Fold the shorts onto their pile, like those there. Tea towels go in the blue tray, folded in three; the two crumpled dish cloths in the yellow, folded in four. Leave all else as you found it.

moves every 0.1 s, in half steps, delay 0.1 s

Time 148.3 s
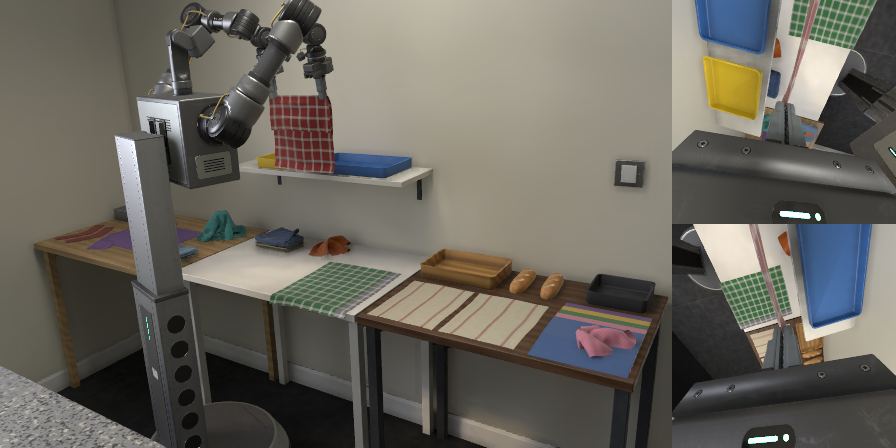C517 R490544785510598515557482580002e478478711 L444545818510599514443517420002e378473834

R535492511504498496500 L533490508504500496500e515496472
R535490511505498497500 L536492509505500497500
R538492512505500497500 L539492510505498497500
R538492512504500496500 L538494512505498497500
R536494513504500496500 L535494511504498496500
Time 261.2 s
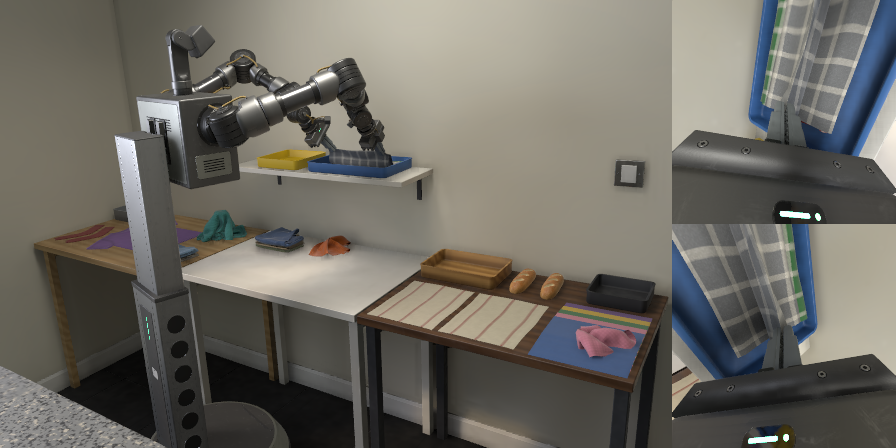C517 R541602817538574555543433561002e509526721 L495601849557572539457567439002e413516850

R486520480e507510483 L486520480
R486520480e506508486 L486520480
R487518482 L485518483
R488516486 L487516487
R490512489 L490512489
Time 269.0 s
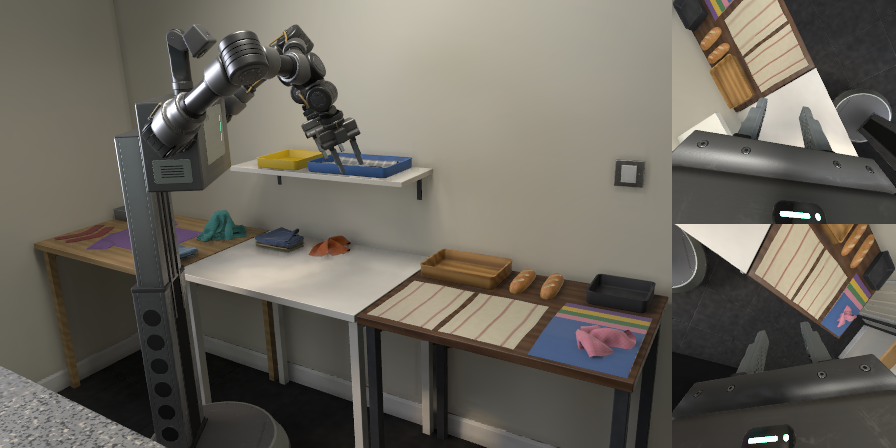C517 R508585669533594507592466519047e444504620 L497584724538591483408535481046e469498792

B500500414
B500500413
B501500415
B501500416
B500500418
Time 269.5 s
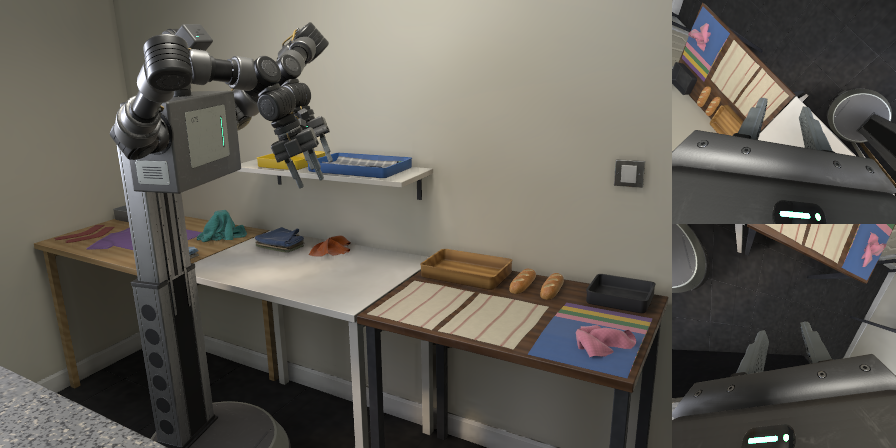C517 R479585628534594496593466489047e403504603 L486584684531591472407535511046e482498757

B500500422
R499498503 B501500425
B501501428
B500501432
B500501436
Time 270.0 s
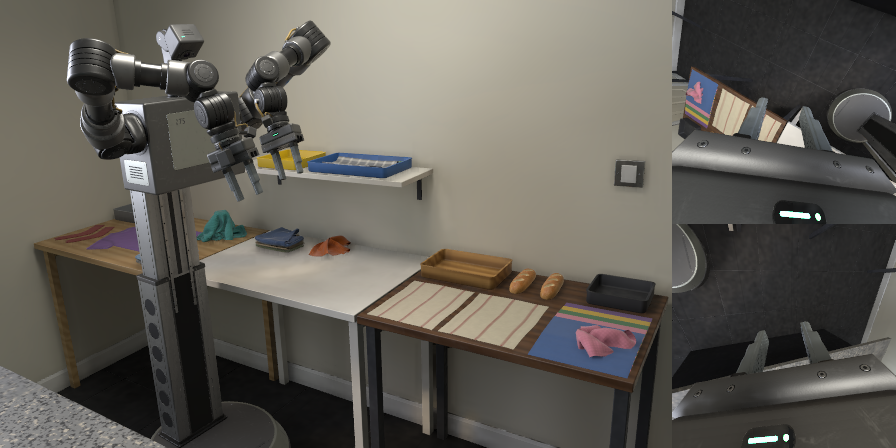C517 R443585601531594487586466463047e363504598 L466584652521591464414535537046e483498724

B500501441
B501501444
R501500502 L502500504 B501501450
B500501456
R505500502 B500501462
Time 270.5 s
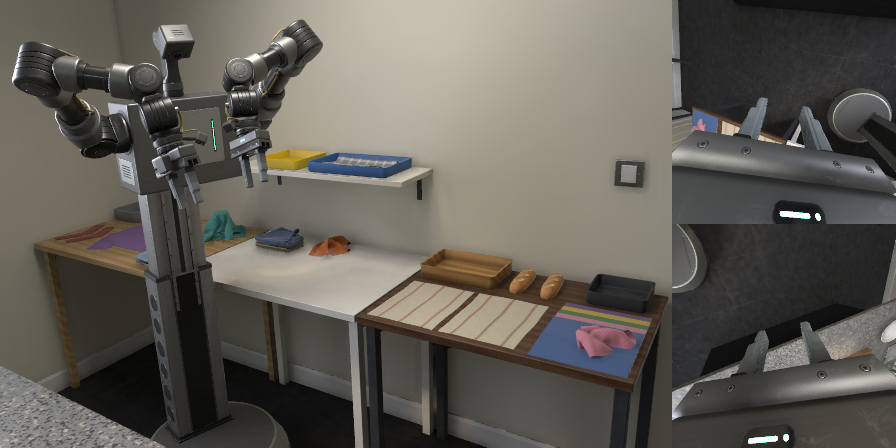C517 R412585588527594480576466445047e334504603 L445584633513591461424535555046e478498700

B500501469
B501501475
B500501480
L503500501 B500501486
R503500501 L503500501 B500501493
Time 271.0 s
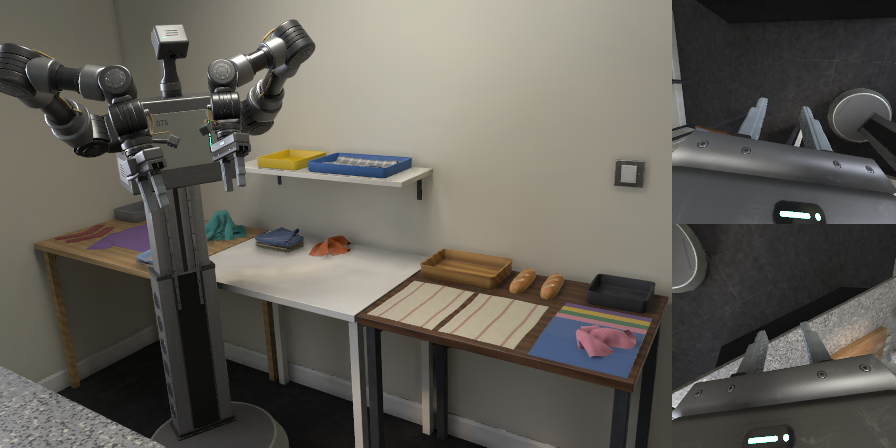C517 R396585585525594477570466437047e319504608 L434584625509591459430535563046e473498688

hold
hold
hold
hold
hold
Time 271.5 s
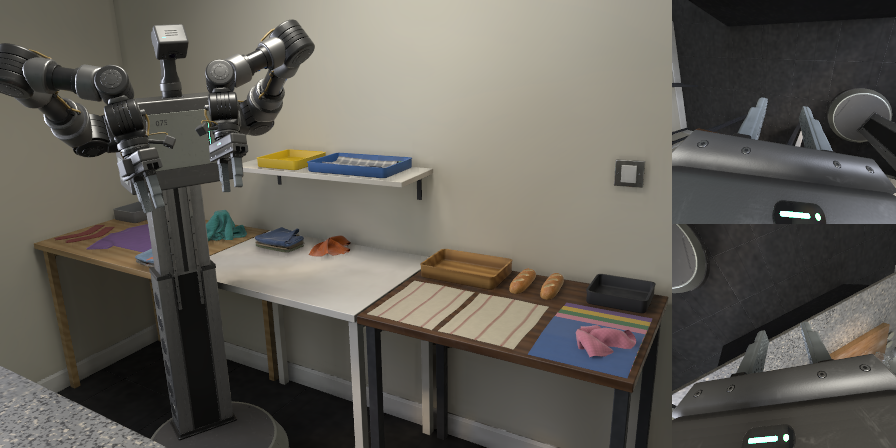C517 R394585584525594477569466436047e318504608 L433584625508591459431535564046e472498687

B500500500
B501500500
B505500502
B511500503
B517500503
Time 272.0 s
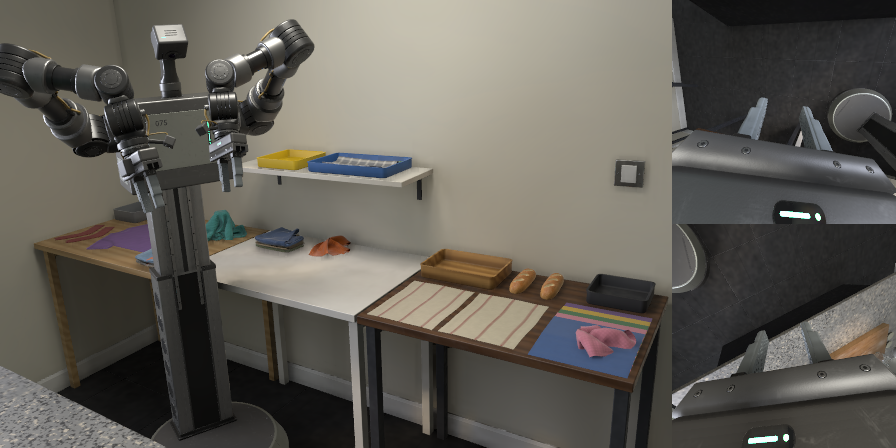C517 R395584584525594477569466436047e319504607 L433584625508591459431535563046e473498687

B522500502
B527500502
B531500503
B536500504
B542499506
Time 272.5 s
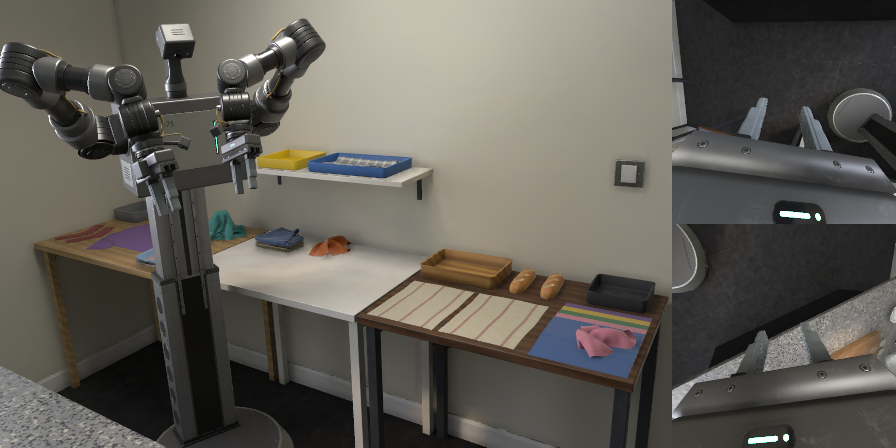C517 R407585574526594478571466439047e330504595 L444584616510591460429535561046e481498680

B546499508
B549499512
B554500515
B558500516
B560500517
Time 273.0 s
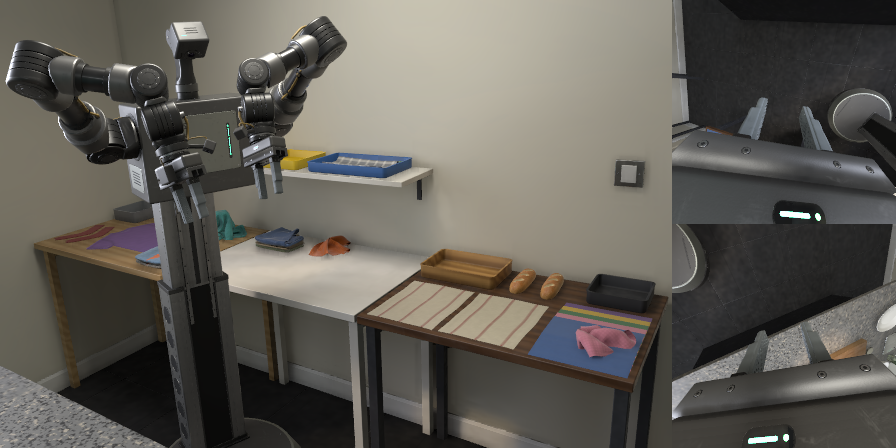C517 R427584555527594479574466442047e350504572 L462584598512591460426535558046e497498664

B563500518
B566500521
R503500501 B568500523
B568500523
R503500501 L503500501 B571501524
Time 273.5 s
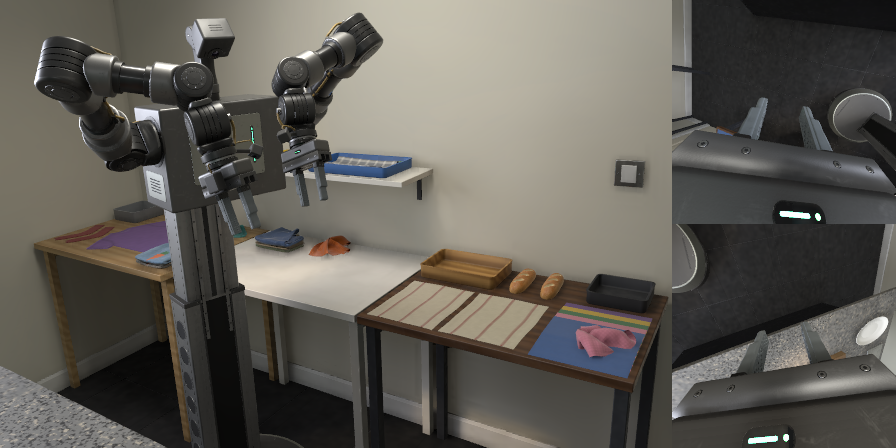C517 R458585530528594481578466447047e379504542 L489584576514591461422535552046e519498644

B572501525
B572501525
B572501523
B571501523
B570501523
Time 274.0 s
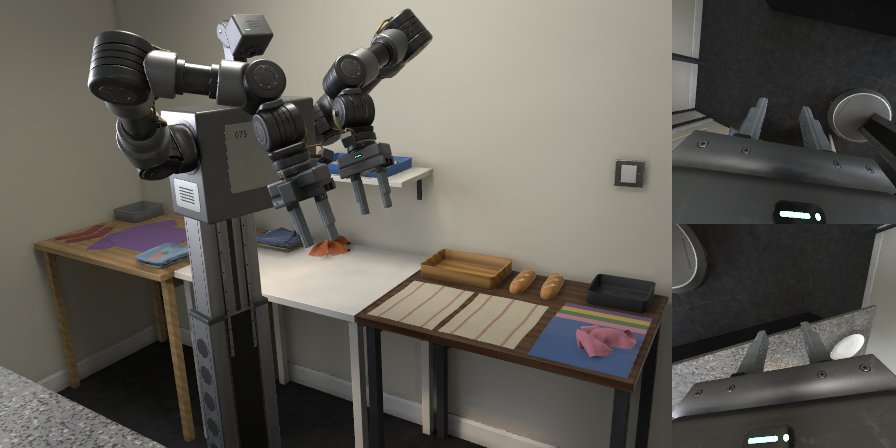C517 R496585506529594483582466454047e416504511 L523584554518591462418535545046e547498624

B568501523
B567501522
B567501522
B564501521
B559501519
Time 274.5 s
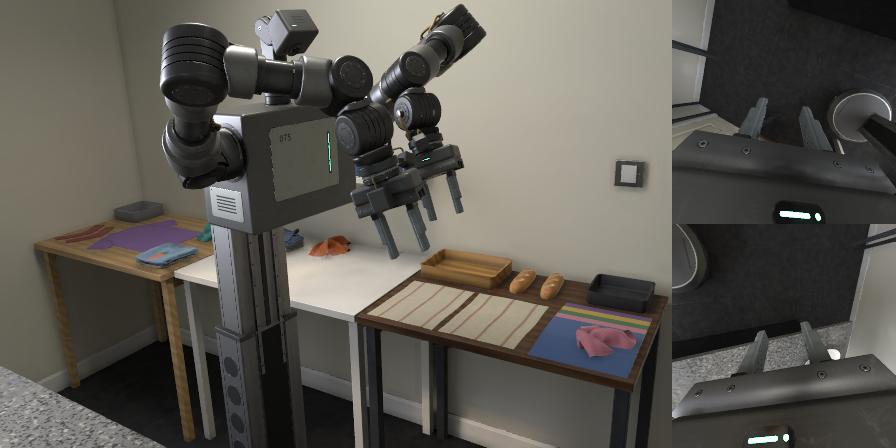C517 R533584486531594486586466461047e453504484 L557584536521591464414535539046e575498608

B557501518
B553501517
B549501516
B545501514
B542501512
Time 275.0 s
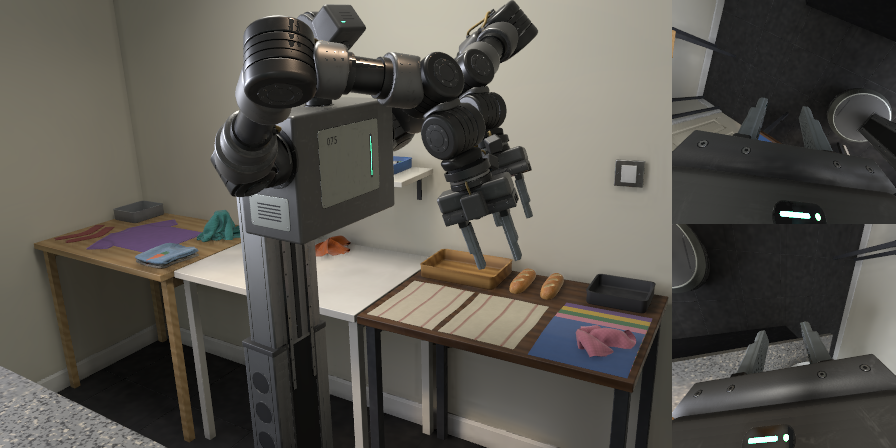C517 R566585472531594488588466467047e485504465 L585584524523591466412534533046e598498596

B536501510
B531500509
B526500507
B521500507
B516500507
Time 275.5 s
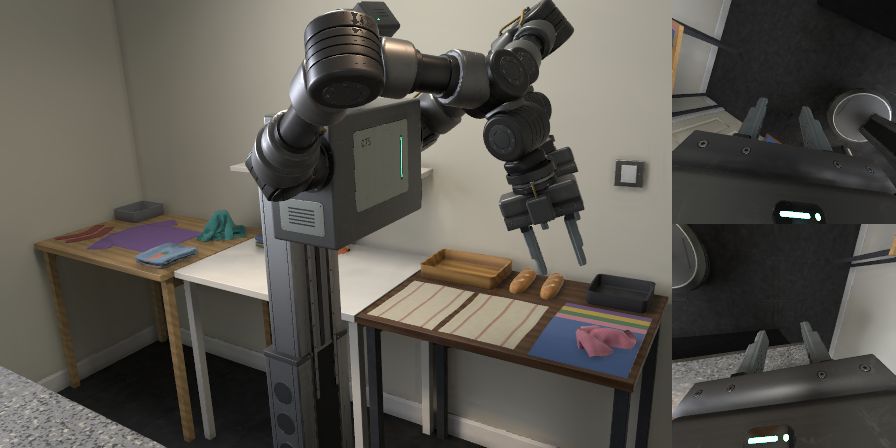C517 R586585463532594489589466470047e506504454 L604585516524591466411534529046e613498590

B511500504
R496498502
hold
hold
hold
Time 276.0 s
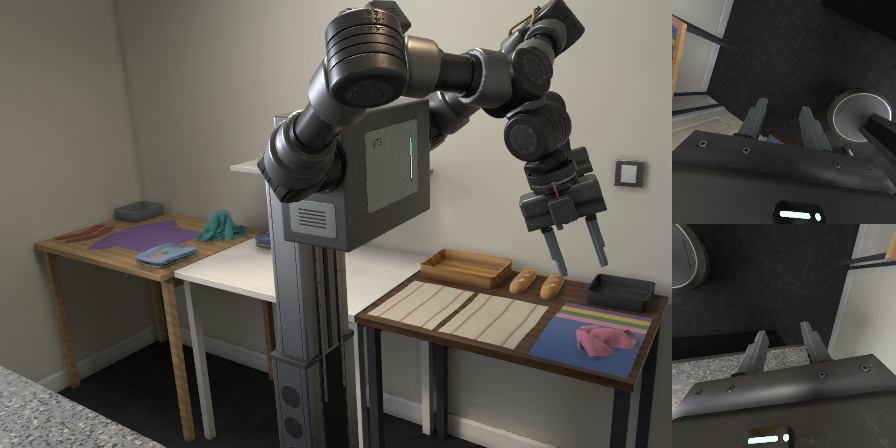C517 R591585462532594490590466472047e511504451 L609584515524591467410534528046e617498588

hold
hold
hold
hold
hold
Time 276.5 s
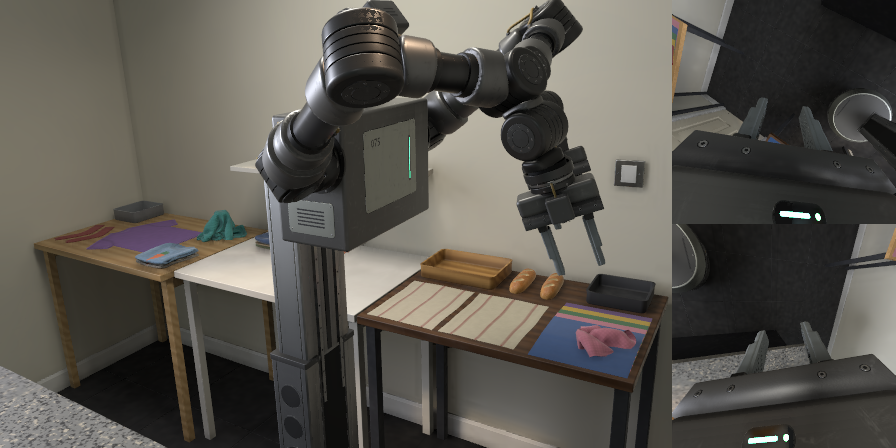C517 R591585462532594490590466472047e511504451 L608584515525591467410535528046e617498588

hold
L506506512502504499484
L514514524503510496500
L524522535504514496500
L528526542506516495500
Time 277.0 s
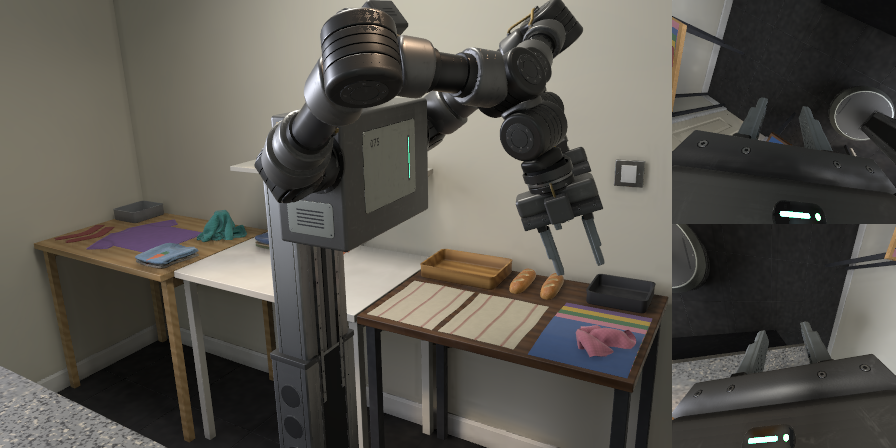C517 R590585462532594490590466472047e511504451 L609585517525591467412535531042e619498590

L532530549508518494500
L533530553510520493500
L535534556510522493500e530512541
L537536560509524491500
L541540564511524490500
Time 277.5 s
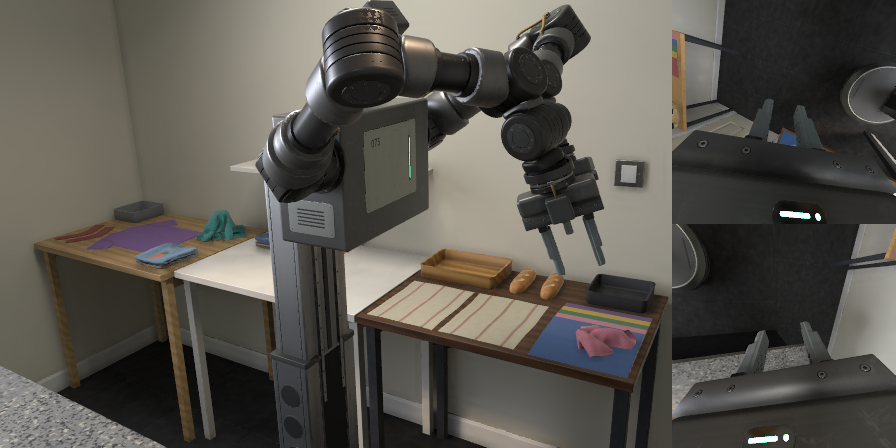C517 R590585462532594490590466472047e511504451 L617593529525592469420537547030e626502598

L546540569511526490500
L548542572511526490500
L547544575512528489500
L549548578512530489500e530532563
L550548578512530489500
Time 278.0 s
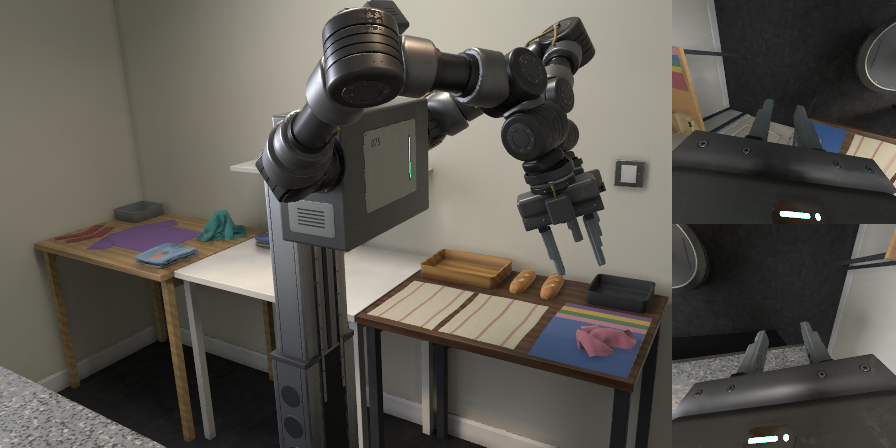C517 R591585462532594490590466472047e511504451 L628603546526592472436538567030e635508612

L550548578512530489500
L551550579514530488500
L551552579512530489500e528558582
L551552579512530489500e525568588
L551552579512530489500e519570591
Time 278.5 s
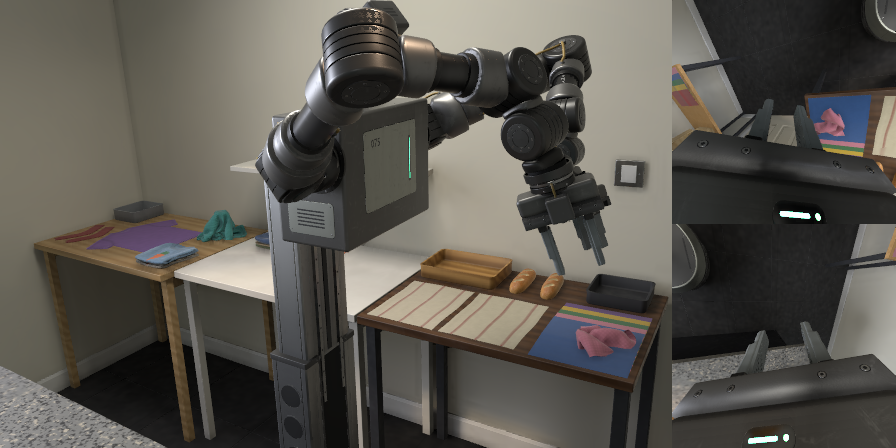C517 R590584462532594490590466472047e511504451 L640615565527593475459535584030e642519630

L549552578512528489500e512576590
L547552575512528489500e505568589
L546552573512526489500
L544550570511526490500
L541550569509524491490
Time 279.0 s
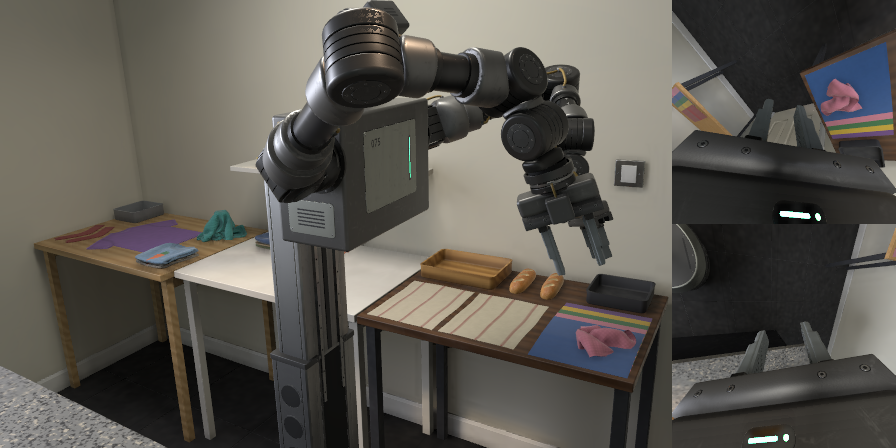C517 R591585462532594490590466472047e511504451 L652628584529593478484528595030e645536652

L538552566509524491500
L540554565509524491500
L541558567507526492500e476558573
L541562571507526492500e471558575
L541566576507526492500
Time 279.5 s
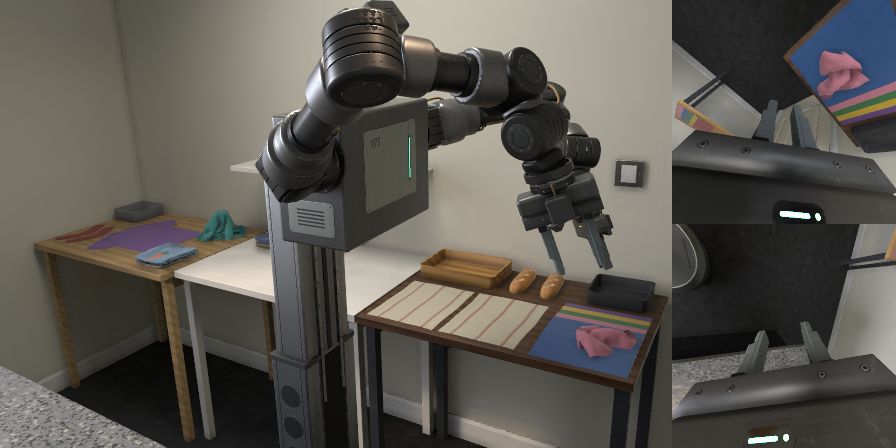C517 R590585462532594490590466472047e511504451 L662642600531593478506521598020e641548670

L541568576509526491500
L539572577509526491500
L538572575506526490500e472538541
L538572575506526490500
L537570573507526492500
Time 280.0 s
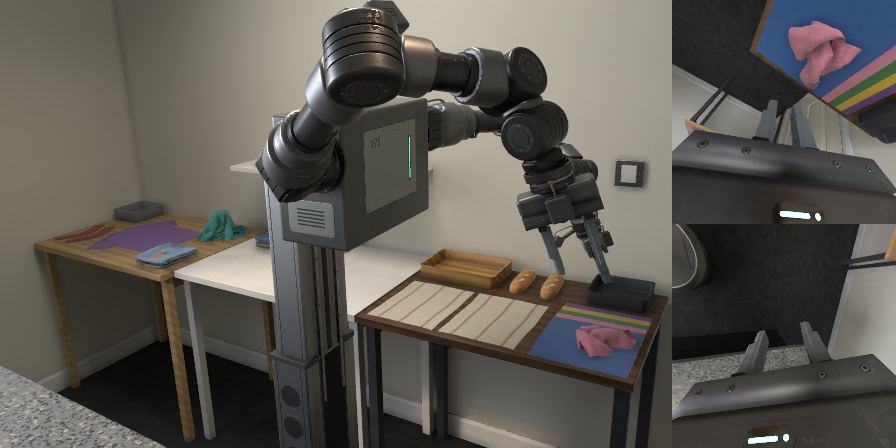C517 R591584462532594490590466472047e511504451 L672659619533592478528513595020e634558683

L535568570507524492500
L533564566505522493500e489532510
L529560562505520493500
L527556558505518493500
L524548548505516493500
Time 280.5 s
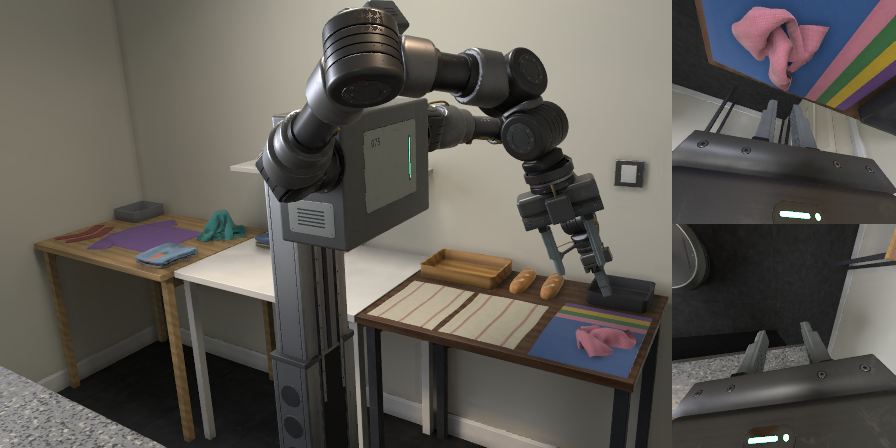C517 R591585462532594490590466472047e511504451 L681676636534591476547506588020e631566686

L520544544504514496500
L517536534504512496500
L514528527503510496500
L507514514
hold
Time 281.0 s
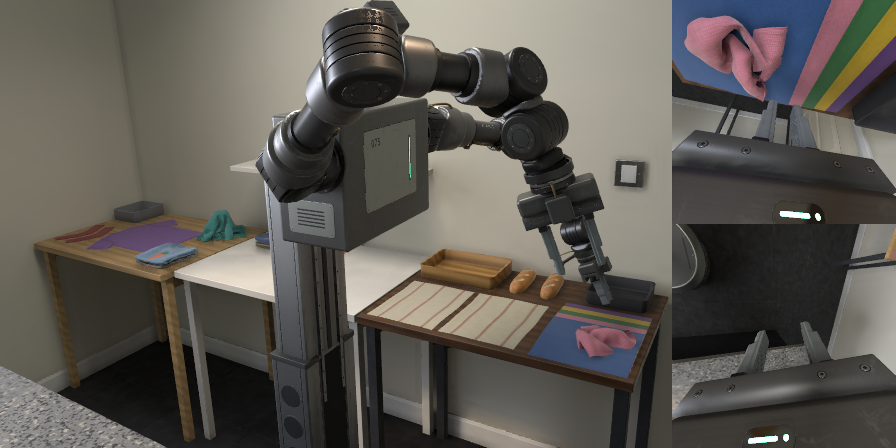C517 R591585462532594490590466472047e511504451 L686686646535591476557500582020e631571683

L500498500
hold
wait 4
L501500497
hold
hold
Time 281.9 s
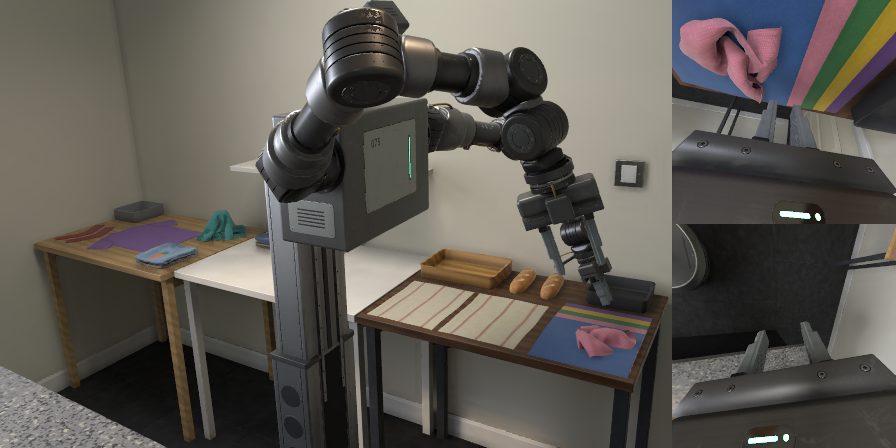C517 R591585462532594490590466472047e511504451 L686686647535590475558500582020e631572683

hold
L504502489
L506506477
L511510463
L513514455
